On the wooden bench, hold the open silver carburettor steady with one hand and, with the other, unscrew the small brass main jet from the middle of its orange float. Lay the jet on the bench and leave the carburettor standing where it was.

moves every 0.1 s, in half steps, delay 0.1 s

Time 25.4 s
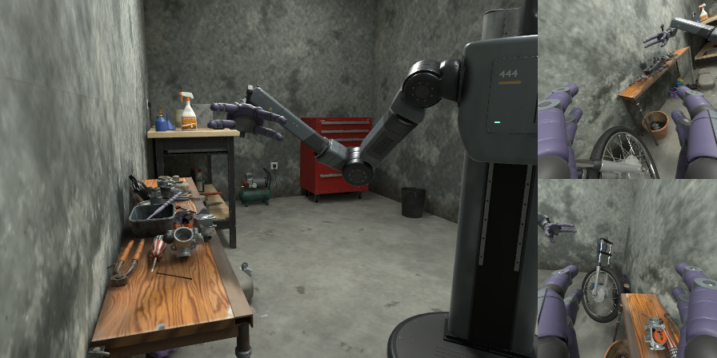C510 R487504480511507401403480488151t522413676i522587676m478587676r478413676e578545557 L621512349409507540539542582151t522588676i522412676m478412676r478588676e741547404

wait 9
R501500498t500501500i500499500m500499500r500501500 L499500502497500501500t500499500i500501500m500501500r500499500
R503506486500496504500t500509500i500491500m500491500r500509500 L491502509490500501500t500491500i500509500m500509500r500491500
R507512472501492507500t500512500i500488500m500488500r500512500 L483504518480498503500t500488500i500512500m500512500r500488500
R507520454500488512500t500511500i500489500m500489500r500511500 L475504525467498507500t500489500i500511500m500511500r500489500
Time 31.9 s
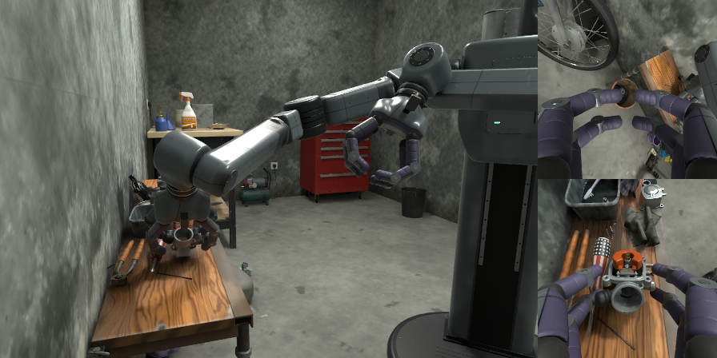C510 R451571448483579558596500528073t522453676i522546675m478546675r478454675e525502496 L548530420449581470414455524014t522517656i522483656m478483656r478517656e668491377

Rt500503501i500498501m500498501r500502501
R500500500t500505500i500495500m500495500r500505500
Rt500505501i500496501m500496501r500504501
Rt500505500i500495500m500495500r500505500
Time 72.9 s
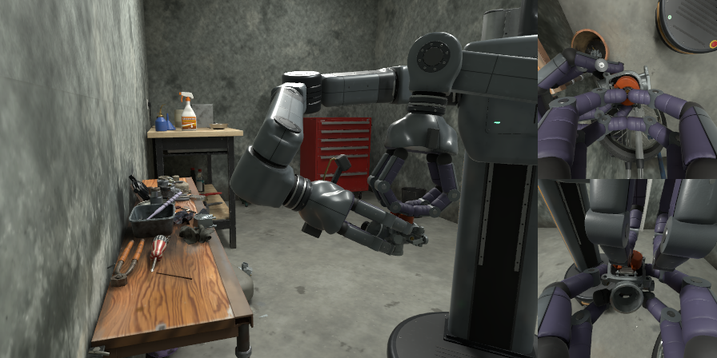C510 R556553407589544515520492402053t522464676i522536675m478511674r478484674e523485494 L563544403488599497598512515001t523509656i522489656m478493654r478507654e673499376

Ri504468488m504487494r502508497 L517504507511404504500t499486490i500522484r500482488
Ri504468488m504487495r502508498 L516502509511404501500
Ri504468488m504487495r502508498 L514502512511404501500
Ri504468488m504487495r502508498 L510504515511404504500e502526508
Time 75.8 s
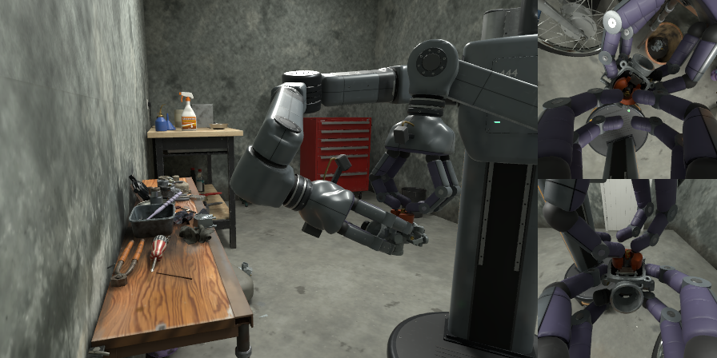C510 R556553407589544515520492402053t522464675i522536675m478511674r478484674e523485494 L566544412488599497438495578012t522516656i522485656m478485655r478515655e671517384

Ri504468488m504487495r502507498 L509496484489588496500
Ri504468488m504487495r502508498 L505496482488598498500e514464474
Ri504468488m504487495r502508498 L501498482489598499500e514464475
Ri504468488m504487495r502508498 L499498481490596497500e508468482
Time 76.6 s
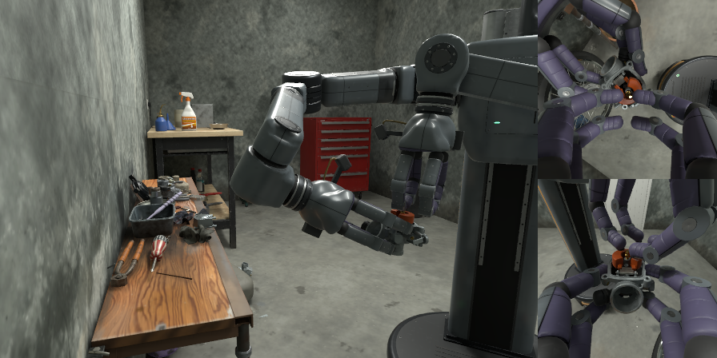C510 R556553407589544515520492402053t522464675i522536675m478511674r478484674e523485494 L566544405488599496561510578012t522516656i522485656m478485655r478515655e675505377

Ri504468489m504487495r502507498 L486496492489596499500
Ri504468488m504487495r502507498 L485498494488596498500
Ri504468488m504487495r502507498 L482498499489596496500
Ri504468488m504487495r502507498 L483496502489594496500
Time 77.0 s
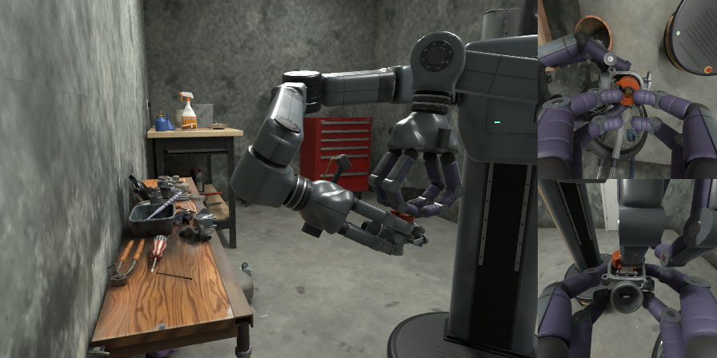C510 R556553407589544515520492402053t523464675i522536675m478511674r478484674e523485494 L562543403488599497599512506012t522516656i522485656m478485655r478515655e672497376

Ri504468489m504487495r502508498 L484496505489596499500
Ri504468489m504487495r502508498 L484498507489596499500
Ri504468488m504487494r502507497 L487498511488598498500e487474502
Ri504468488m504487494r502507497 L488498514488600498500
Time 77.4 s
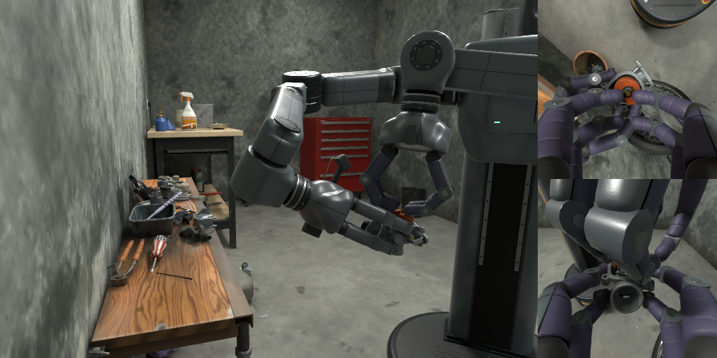C510 R556553407589544515520492402053t522464675i522536675m478511674r478484674e523485494 L559543404488599497583508444012t522516656i522485656m478485655r478515655e670494377

Ri504468488m504487494r502507497 L490498518489600496500
Ri504468488m504487495r502508498 L493498517489600496500
Ri504468488m504487495r502508498 L498500517488602498500
Ri504468488m504487495r502508498 L503500520488604498500e498484499
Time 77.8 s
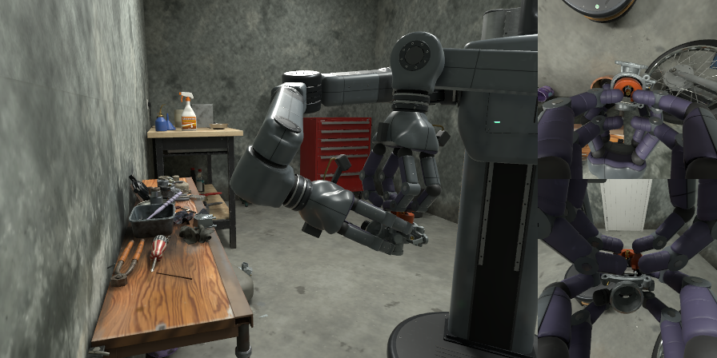C510 R556553407589544515520492402053t523464675i522536675m478511674r478483673e523485494 L557543407489599497520499402012t522516656i522485656m478485655r478515655e667490377

Ri504468488m504487495r502508498 L505500519488604498500e499480497
Ri504468488m504487495r502508498 L508502518488604498500
Ri504468488m504487495r502508498 L512502516489604496500
Ri504468488m504487495r502507498 L514502512489602496500
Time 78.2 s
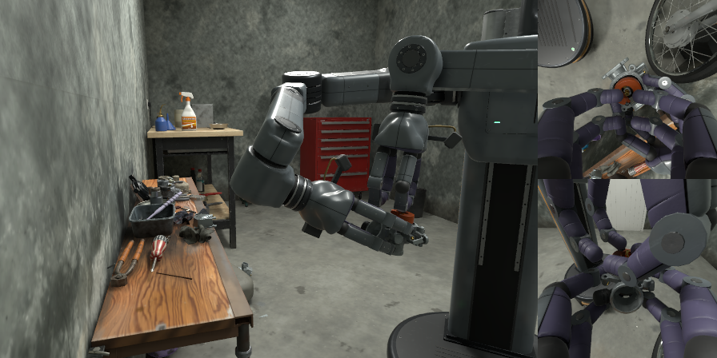C510 R556553407589544515520492402053t523464675i522536675m478511674r478484674e523485494 L558543412488599497436490424012t522516656i522485656m478485655r478515655e667486377

Ri504468489m504487495r502507498 L518504510488600498500
Ri504468489m504487495r502507498 L519504506488600498500e511486492
Ri505468488m504487495r502507498 L520502502489598496500e511484492
Ri505468488m504487495r502507498 L516500500490584497500e514488492
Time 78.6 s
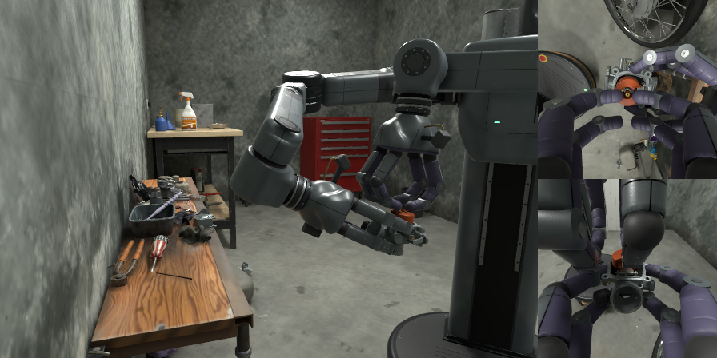C510 R556553407589544515520492402053t523464675i522536675m478511674r478484674e523485494 L561544414488599496402488483012t522516656i522485656m478485655r478515655e669484376

Ri505468488m504487495r502507498 L513502498492564498500t500497500i500502500m500502500r500498500
Ri505468489m504487495r502507498 L507500499496536500500t500494500i500505500m500504500r500496500
Ri505468489m504487495r502507498 L502500501500512500500
Ri505468488m504487494r502507497 Lt500496500i500505500m500504500r500496500
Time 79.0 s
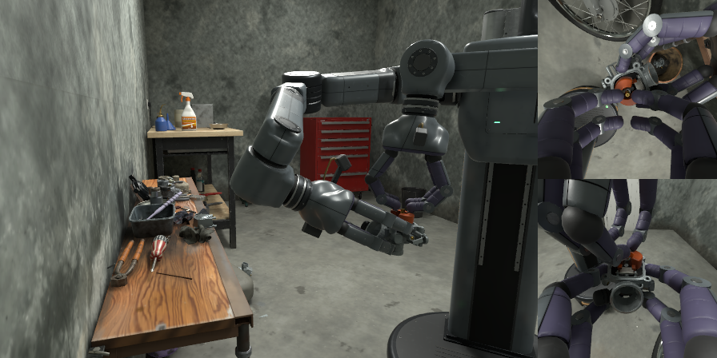C510 R556553407589544515520492402053t523464675i522536675m478511674r478484674e523485494 L563544414488599496406490532008t522513656i522486656m478486655r478514655e672483374

Ri505468488m504487495r502507498 Lt500496500i500501500m500504500r500496500
Ri505468488m504487495r502508498 Lt500501500m500504501r500496501
Ri505468488m504487495r502508498 Lm500504501r500496501
Ri505468488m504487495r502508498 Lt500497498i500506497m500504498r500496498
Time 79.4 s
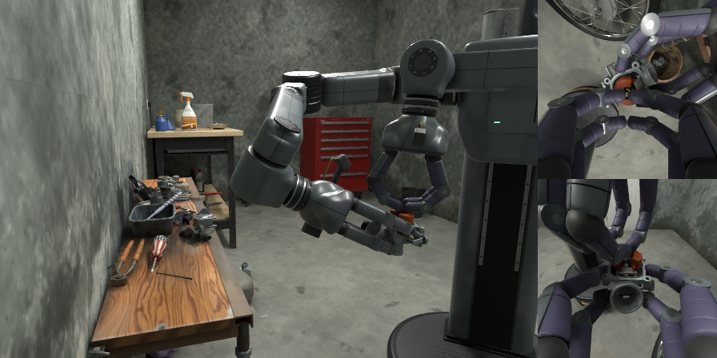C510 R556553407589544515520492402053t523464675i522536675m478511674r478484674e523485494 L563544414488599497406490532003t522510656i522488656m478491656r478509656e672483374

Ri505468489m504487495r502508498
Ri505468489m504487495r502508498 Li500506497
Ri505468488m504487494r502507497
Ri505468488m504487494r502507497 Lm500503498r500497498
Ri505468488m504487494r502507497
Ri505468488m504487495r502508498 L500500500500498500500
Ri505468488m504487495r502508498 L497500501502478501500
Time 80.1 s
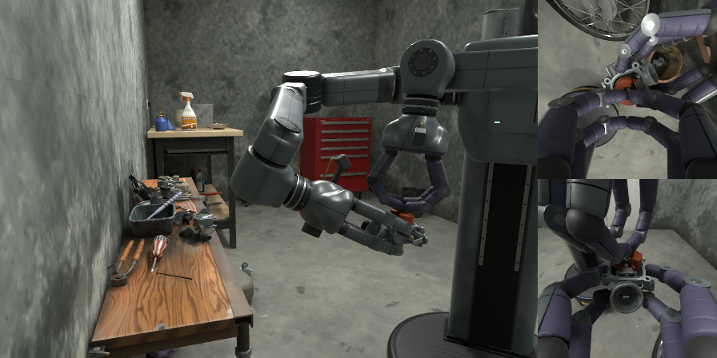C510 R556553407589544515520492402053t523464675i522536675m478511674r478483673e523485494 L563544414488599497406490532001t522509656i522489656m478492655r478508655e672483374

Ri505468488m504487495r502508498 L492498502506452501500
Ri505468488m504487495r502508498 L487498502508428502500
Ri505468488m504487495r502508498 L484498500510410503500
Ri505468488m504487495r502508498 L482498495511402504500t500496498i500507497m500504498r500496498e486508508
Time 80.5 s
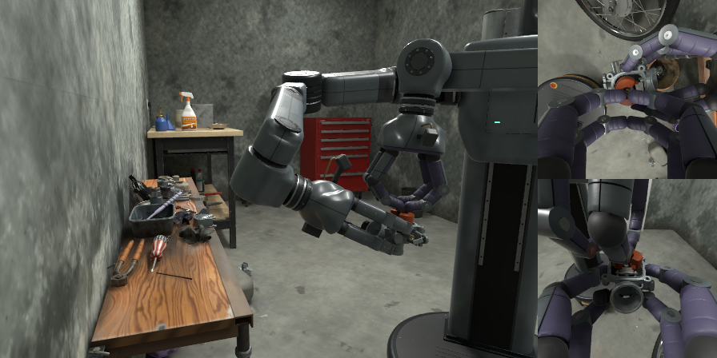C510 R556553407589544515520492402053t523464675i522536675m478511674r478484673e523485494 L562544414488599496401488498001t522509656i522489656m478492655r478508655e670484375

Ri505468489m504487495r502507498 L484498491511400504500i500508496m500505497r500495497e486506508
Ri505468489m504487495r502507498 L485498490512400502500e489510508
Ri505468488m504487494r502507497 L489498487513398505500t500495497i500510495m500506496r500494496e496510503
Ri505468488m504487494r502507497 L490498485513396505500
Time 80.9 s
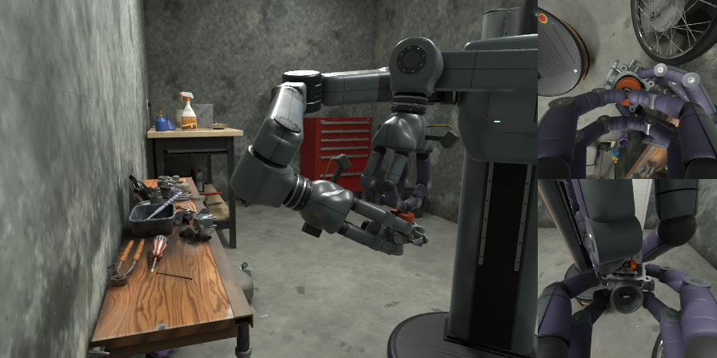C510 R556553407589544515520492402053t522464675i522536675m478511674r478484674e523485494 L558543412489599496430490429001t522509656i522489656m478493655r478508655e667486377

Ri505468488m504487495r502507498 L494498483511396504500t500494496i500511494m500508496r500492496
Ri505468488m504487495r502508498 L496500482511396504500
Ri505468488m504487495r502508498 L501500482513396505500t500493496i500513493m500509495r500491495
Ri505468489m504487495r502508498 L505500482513398505500e508516498
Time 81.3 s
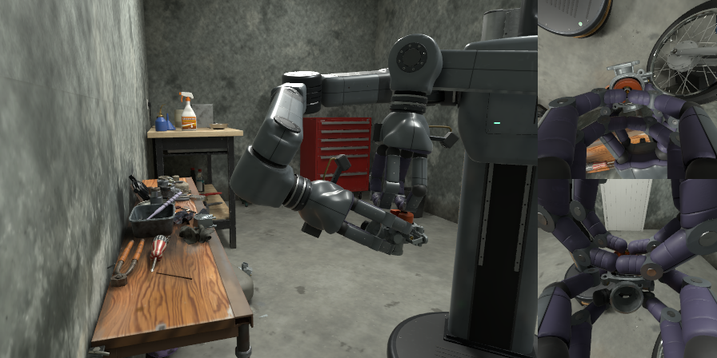C510 R555553407589544515520492402053t522464675i522535675m478511674r478483673e523485494 L556543408488599496513498401001t522509656i522489656m478493655r478507655e667491377

Ri505468489m504487495r502508498 L510502482512400502500t500492495i500514492m500510494r500490494e512508495
Ri505468489m504487495r502508498 L512502486512400502500t500491494i500515490m500511493r500489493e512512495
Ri505468489m504487495r502508498 L514502487511400504500
Ri505468489m504487495r502508498 L515502490511402504500i500516489m500512492r500488492
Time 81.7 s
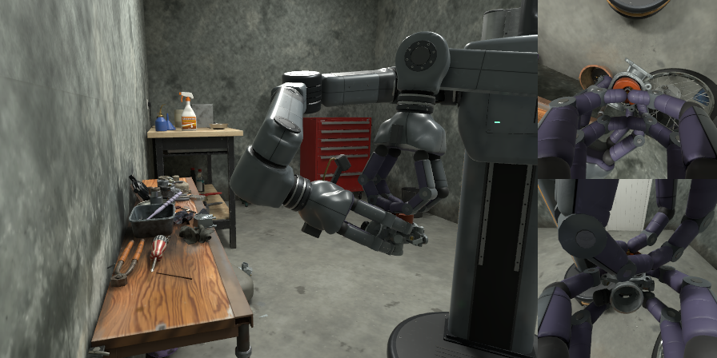C510 R556553407589544515520492402053t522464675i522536675m478511674r478484674e523485494 L558543405488599497573506432001t522509656i522489657m478493655r478507655e669492377

Ri505468489m504487495r502508498 L517502494511404504500t501490493i500517489m500513492r500487492
Ri505468489m504487495r502508498 L517504498510404503500
Ri505468489m504487495r502508498 L518504501511404501500t500489493i500518488m500514491r500486491
Ri505468488m504487494r502508497 L518504505512404502500t500488492m500515490r500485490e512520500
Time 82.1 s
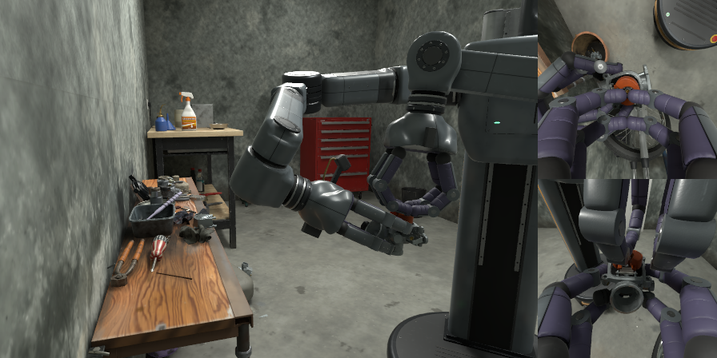C510 R555553407589544515520492402053t522464675i522536675m478511674r478484674e523485494 L562543403488599497599512500001t522509656i522490657m478493655r478507655e672498376

Ri505468489m504487495r502508498 L517504507511404504500i500519487r500484490
Ri505468488m504487494r502508497 L516502509510404503500i500520486m500516489r500484489
Ri505468489m504487495r502508498 L513504514511404501500t500487491m500517489r500483489
Ri505468489m504487495r502508498 L509504516512404502500i500521485m500518488r500482488
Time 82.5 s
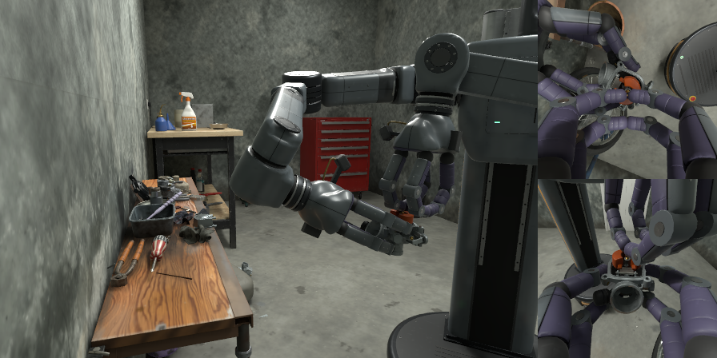C510 R555553407589544515520492402053t523464675i522536675m478511674r478484674e523485494 L565544404488599497573511568001t522509656i522490656m478493655r478507655e675503376

R502498501i505468489m504487495r502508498 L506502517511404504500
Ri505468488m504487494r502508497 L505502516510404503500t500486490i500522484m500519487r500481487e495526513
Ri505468489m505487495r502508498 L502502517511404501500e489524517
Ri505468489m505487495r502508498 L497502519512402502500e486530522
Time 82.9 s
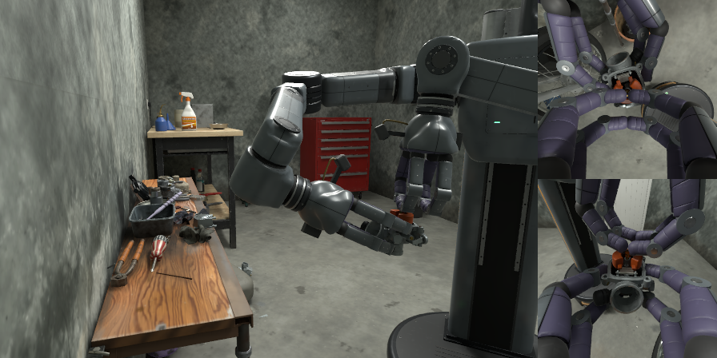C510 R555553407589543515520492402053t523464675i522536675m478511674r478484674e523485494 L567544408488599497508504600001t522509656i522490656m478493655r478507655e674510379

Ri505468489m505487495r502507498 L494502519512402502500e484532525
Ri505468489m505487495r502507498 L492500514510418503500e486524522
Ri505468488m505487494r502507497 L494500511506438501500t500488492i500519487m500516490r500484490
Ri505468489m505487495r502507498 L497500505504466500500t500495497i500508496m500506497r500494497
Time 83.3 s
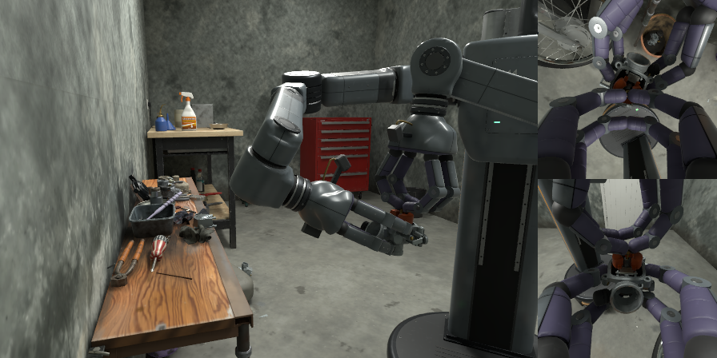C510 R555553407589543515520492402053t523464675i522536675m478511674r478484674e523485494 L566544412488599497437495577001t523509656i522490656m478493655r478507655e671517385

Ri505468488m505487494r502507497 L499500502500490500500t500501500i500499500m500499500r500501500
Ri505468489m505487495r502508498 Lt500502500i500498500m500498500r500502500
Ri505468489m505487495r502508498 Lt500504500i500496500m500497500r500503500
Ri505468489m505487495r502508498 L500500500t500505500i500495500m500496500r500504500
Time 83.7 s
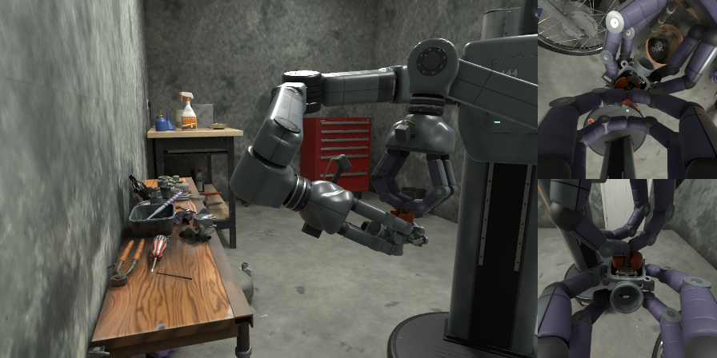C510 R556553407589543515520492402053t523464675i522536675m478511674r478484673e523485494 L566544412488599496429494570003t523510656i522489656m478491655r478509655e670518385

Ri505468489m505487495r502508498 Lt500505500m500494500r500505500
Ri505468488m505487494r502507497 Lr500505501
Ri505468488m505487494r502507498 Lm500496501
Ri505468488m505487494r502507497
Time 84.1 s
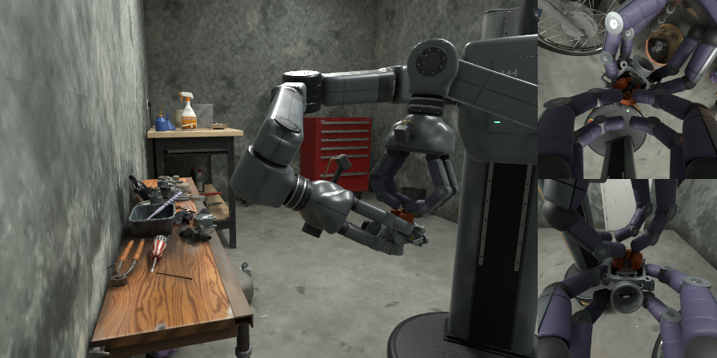C510 R556553407589544515520492402053t523464675i522536675m478511674r478484673e523485494 L565544412488599496430494571012t523516656i522484656m478486655r478514655e670518385

Ri505468489m505487495r501508498
Ri505468488m505487495r501508498
Ri505468488m505487495r501508498
Ri505468489m505487495r501507498
Ri505468489m505487495r501507498
Ri505468489m505487495r501507498 L500500500500502500500
Ri505468488m505487494r501507498 L504500497498524499500
Ri505468488m505487494r501507498 L507498492494550499500
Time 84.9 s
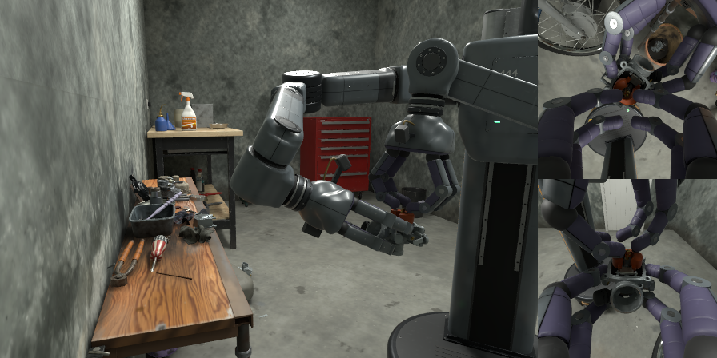C510 R556553407589544515520492402053t523464675i522536675m478511674r478484674e523485494 L565544412488599496430494571013t523516656i522484656m478485656r478515656e670517385

Ri505468489m505487495r501507498 L508496486492572498500
Ri505468489m505487495r501507498 L509496484490588497500
Ri505468489m505487495r501507498 L505498482488596498500e514464474
Ri505468488m505487494r501507498 L500498484488596498500
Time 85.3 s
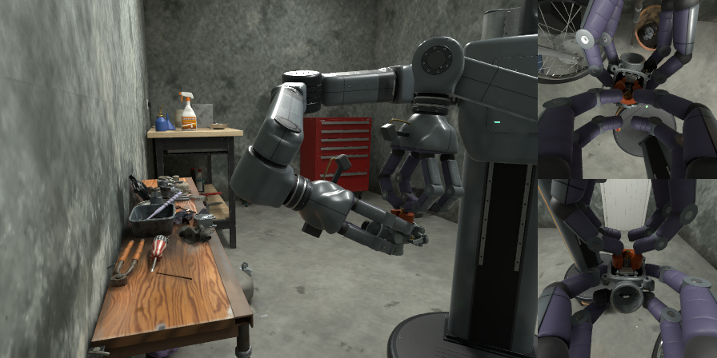C510 R556553407589544515520492402053t523464675i522536675m478511674r478484674e523485494 L567544409488599497484502599013t523516656i522484656m478485656r478515656e674511380

Ri505468488m505487494r501507498 L498498483490596497500
Ri505468489m505487495r501507498 L495498484490596497500
Ri505468489m505487495r501507498 L493498484489596496500
Ri505468489m505487495r501507498 L489496487489596496500
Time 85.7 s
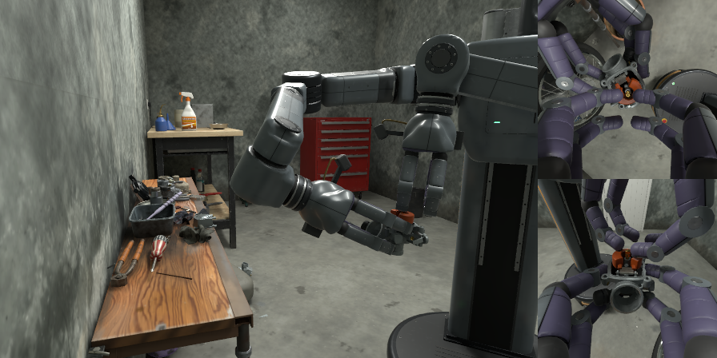C510 R556553407589544515520492402053t523464675i522536675m478511674r478484674e523485494 L566544406488599497547509588013t523516656i522484656m478485656r478515656e675506377

Ri505468489m505487495r501507498 L487496491488596498500e495468493
Ri505468488m505487494r501507498 L486496492489596499500e495466493
Ri505468488m505487494r501507498 L485498494490596497500
Ri505468489m505487495r501507498 L483498498489596496500
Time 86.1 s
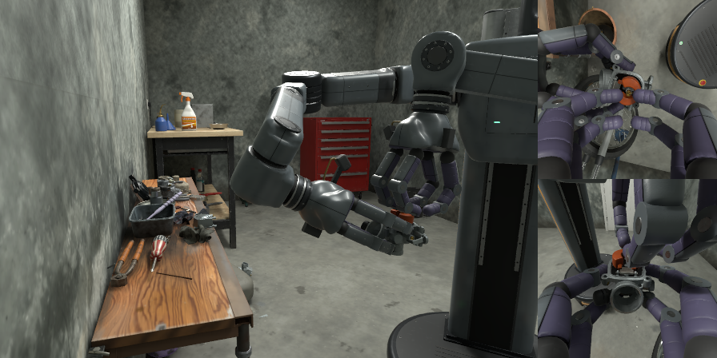C510 R556553407589544515520492402053t523464675i522536675m478511674r478484674e523485494 L563543403488599497594512532013t523516656i522484656m478485656r478515656e674499376

Ri505468489m505487495r501507498 L483498502488594498500
Ri505468489m505487495r501507498 L483496506489596499500
Ri505468488m505487494r501507498 L484496507488598498500
Ri505468488m505487494r501507498 L487496511488598498500e487474502
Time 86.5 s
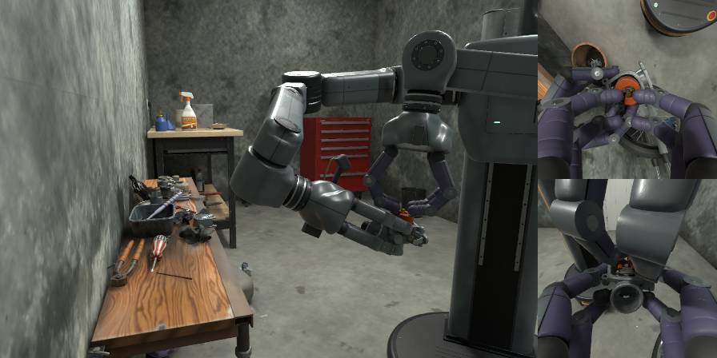C510 R556553407589544515520492402053t523464675i522536675m478511674r478484674e523485494 L559543404488599497591510459013t523516656i522484656m478485656r478515656e670495376

Ri505468489m505487495r501507498 L490498515489598496500
Ri505468489m505487495r501507498 L491498516489600496500
Ri505468489m505487495r501507498 L495500518488600498500
Ri505468488m505487494r501507498 L498500520488602498500
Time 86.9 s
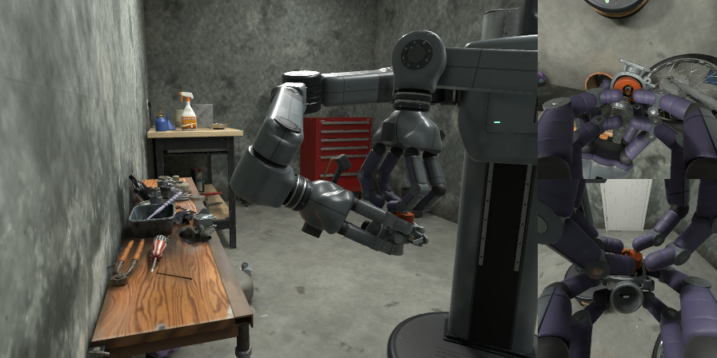C510 R556553407589544515520492402053t523464675i522536675m478511674r478484674e523485494 L557542407489599497537501407013t523516656i522484656m478485656r478515656e667490377

Ri505468489m505487495r501507498 L501500519488604498500e496482500
Ri505468489m505487495r501507498 L505500519488604498500e502482496
Ri505468489m505487495r501507498 L509502516489604496500e501488498
Ri505468488m505487494r501507498 L512502516489604496500e507488495
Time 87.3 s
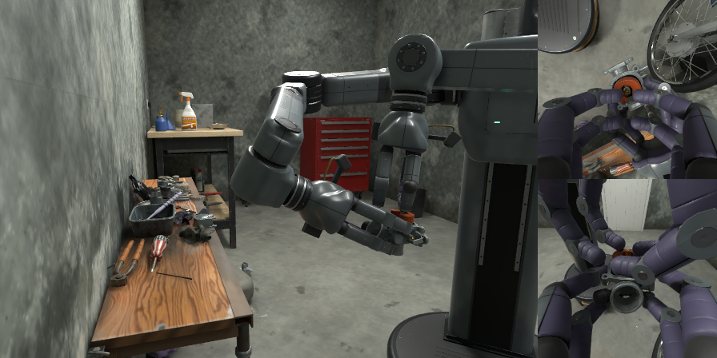C510 R556553407589544515520492402053t523464675i522536675m478511674r478484674e523485494 L557543411488599497451491414013t523516656i522484656m478485656r478515656e667486377

Ri505468488m505487494r501507498 L516504513488602498500
Ri505468489m505487495r501507498 L518504510488600498500
Ri505468489m505487495r501507498 L518500505489600496500
Ri505468489m505487495r501507498 L517502502489598496500
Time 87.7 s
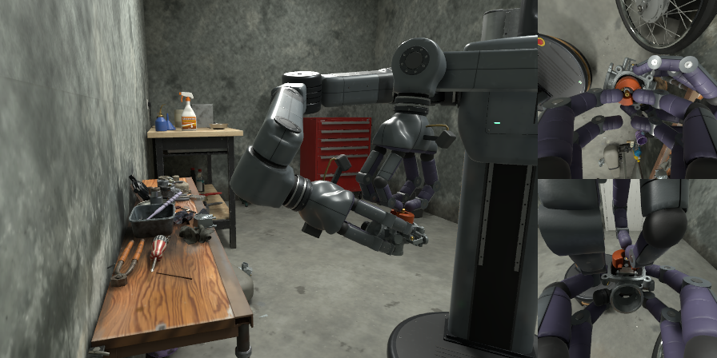C510 R556553407589544515520492402053t523464675i522536675m478511674r478484674e523485494 L560544414488599497404487475013t523516656i522484656m478485656r478515656e669484375

Ri505468489m505487495r501507498 L515502502490582497500
Ri505468488m505487494r501507498 L513502498492560498500t499495500i500504500m500503500r500497500e510490494
Ri505468488m505487494r501507498 L508500498496534500500t499494500i500506500m500505500r500495500e510490494
Ri505468489m505487495r501507498 Lt500494500m500505500r500495500
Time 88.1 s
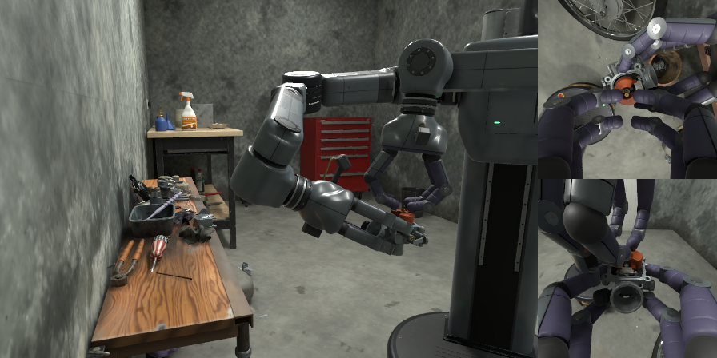C510 R556553407589544515520492402053t523464675i522536675m478511674r478484674e523485494 L563544414488599496404490528012t522515656i522485656m478485656r478515656e671483374

Ri505468489m505487495r501507498 Lt500496500i500506500m500505500r500495500
Ri506468489m505487495r501507498 Lt500496500i500501499m500505500r500495500
Ri506468489m505487495r501507498 Lt500501500i500502499m500502500r500498500
Ri506468488m505487494r501507498 Lt500498497i500506496m500504497r500496497
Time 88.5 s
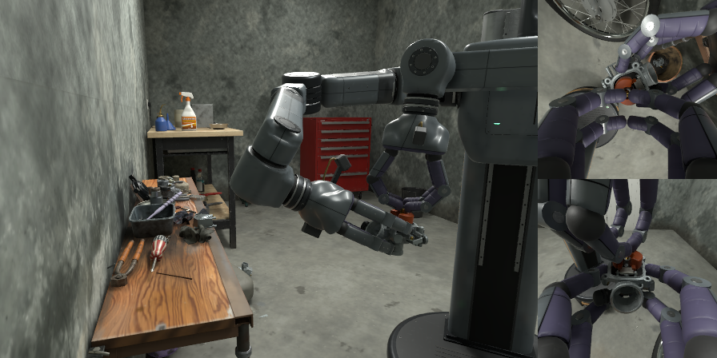C510 R556553407589544515520492402053t523464675i522536675m478511674r478484674e522485495 L563544414488599496406490532001t522510657i522489657m478491656r478509656e672483374

Ri506468488m505487494r501507498
Ri506468489m505487495r501507498 Lt500496498i500507497m500505497r500495497
Ri506468489m505487495r501507498 Li500508497
Ri506468489m505487495r501507498 Lt500495498m500505498r500495498
Ri506468489m505487495r501507498 L499500502501498498500t500495497i500509495m500506497r500494497
Ri506468489m505487495r501507498 L495500502503476499500i500510494m500507496r500493496
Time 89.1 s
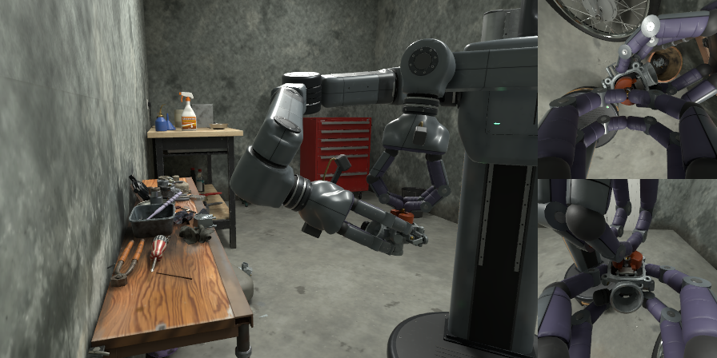C510 R556553407589544515520492402053t522464675i522536675m478511674r478484674e522485495 L563544414488599496406490532001t522510656i522490657m478492655r478507655e672483374

Ri506468489m505487495r501507498 L490500501506450501500
Ri506468489m505487495r501507498 L486498501510426503500t500493496i500512494m500508496r500492496
Ri506468488m505487494r501507498 L484498500511408504500
Ri506468489m505487495r501507498 L482498495511402504500t500493495i500513492m500509494r500491494
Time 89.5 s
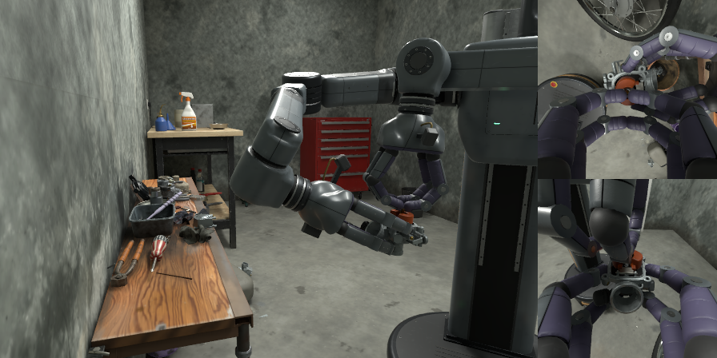C510 R555553407589543515520492402053t522464675i522536675m478511674r478484674e522485494 L562543414488599497401488497001t522510656i522490657m478492655r478507655e670484375

Ri506468489m505487495r501507498 L483498493511400504500e489508508
Ri506468489m505487495r501507498 L485498490511400504500t500492494i500515491m500511493r500489493e493504505
Ri506468489m505487495r501507498 L487500486511398504500e495508504
Ri506468489m505487495r501507498 L489500483514396503500t500491494i500516490m500512493r500488493e495514504
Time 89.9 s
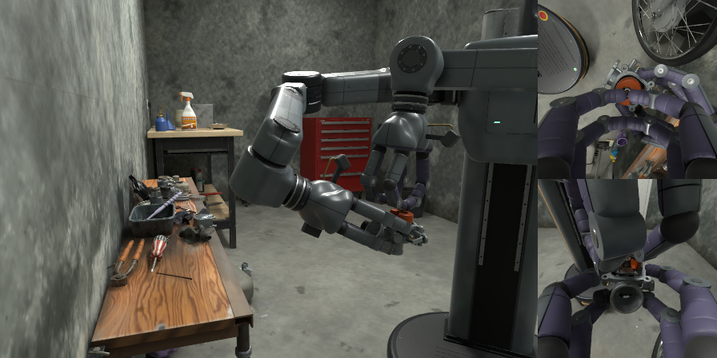C510 R555553407589543515520492402053t522464675i522536675m478511674r478484674e523485494 L558543412488599496432489428001t522509656i522490657m478492655r478507655e667486377

Ri506468489m505487495r501507498 L494498483513396505500
Ri506468489m505487495r501507498 L496500482511396504500t500490493i500517489m500514492r500487492
Ri506468489m505487495r501507498 L502500480511398504500t500489493i500518489m500514491r500486491
Ri506468489m505487495r501508498 L505500482511398504500
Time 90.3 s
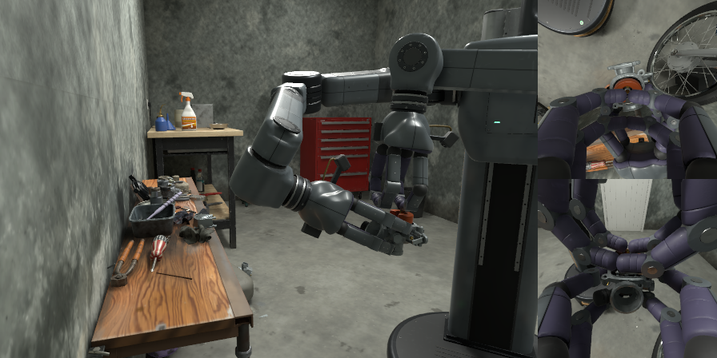C510 R555553407589543515520492402053t522464675i522536675m478511674r478484674e523485494 L556543408488599497505497400001t522509656i522490657m478493655r478507655e667489377

Ri506468489m505487495r501507498 L507502483511400504500t500489492i500520487m500515490r500485490e512510495
Ri506468489m505487495r501507498 L510502485511400504500
Ri506468489m505487495r501508498 L514502487511400504500t500487491i500521486m500517489r500483489
Ri506468489m505487495r501508498 L516502491511402504500
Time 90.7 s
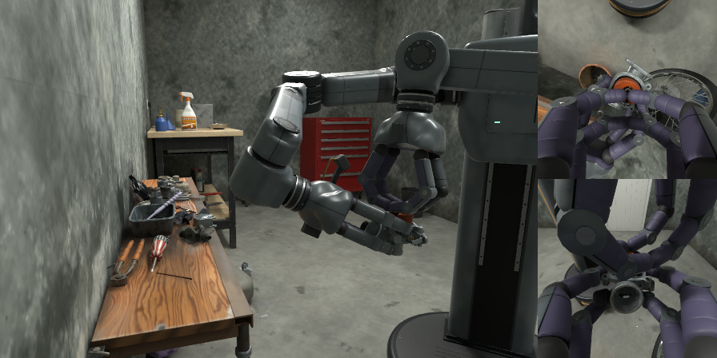C510 R555553407589543515520492402053t522464675i522536675m478511674r478484674e523485494 L558543405488599497574506433000t522510656i522490657m478493655r478507655e669492377

Ri506468489m505487495r501508498 L517502494511404504500i500522485m500518488r500482488
Ri506468488m505487494r501507497 L518504496511404504500
Ri506468489m505487495r501507498 L517504498512404502500t500486490i500523484m500519487r500481487e513520498
Ri506468489m505487495r501507498 L517504502512404502500e509520500
